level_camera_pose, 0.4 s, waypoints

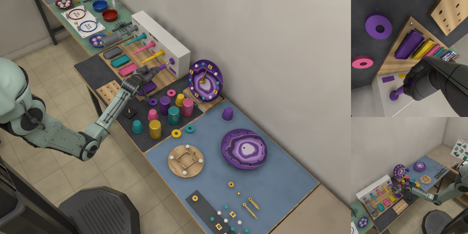R -91 1093 1057, 73 6 68, -55 64 53, 4, tips 20 42 149, 31 65 150, 9 66 150, -13 51 67. Base. Camera 1210, 1 82 57, 100 -1 0
R477773514573506568445564553004t500500500i500500500m500500500r500500500 B500500500

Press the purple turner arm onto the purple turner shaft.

R482774518571503571445565552000t502523492i497489496m499489495
